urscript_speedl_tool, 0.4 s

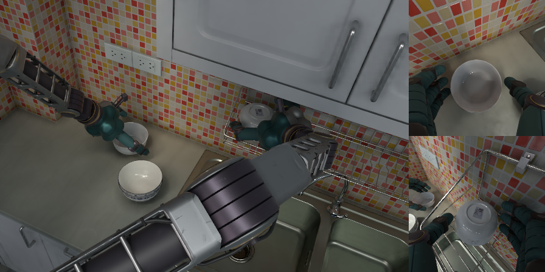R 247 836 914, -23 50 84, 93 -15 35, 134, tips 0 -83 232, 37 80 235, 0 80 235, -37 80 235. L -202 1086 1051, 42 81 42, 65 6 -76, 161, tips 0 94 232, 37 -98 235, 0 -96 235, -37 -93 235. Camera 1156, 6 71 70, 100 -8 0

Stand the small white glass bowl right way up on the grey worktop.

speedl(in_tool([0.000, 0.000, 0.001, 0.00, 0.00, 0.00]), a=5) # right
rq_move(119) # right
set_thumb([0.000, 0.047, 0.000]) # right
set_index([0.000, 0.000, 0.000]) # right
set_middle([0.000, -0.035, 0.000]) # right
set_ring([0.000, -0.030, 0.002]) # right
speedl(in_tool([0.001, -0.002, 0.000, 0.00, 0.00, 0.00]), a=5) # left
rq_move(51) # left
set_thumb([0.000, 0.000, 0.000]) # left
set_index([0.000, 0.000, 0.000]) # left
set_middle([0.000, 0.000, 0.000]) # left
set_ring([0.000, 0.000, 0.000]) # left
